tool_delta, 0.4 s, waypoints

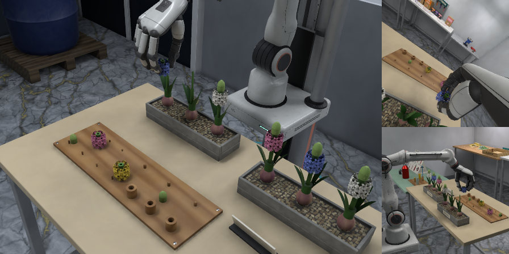R -64 522 1045, -1 100 0, -75 -1 -67, 30, tips 21 41 176, 30 92 177, 6 92 177, -18 87 173, -39 90 155. Base. Camera 764, 2 58 81, 100 -3 0

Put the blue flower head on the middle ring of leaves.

R533451473502501493485t502509498i500495499m500497499 B500500500
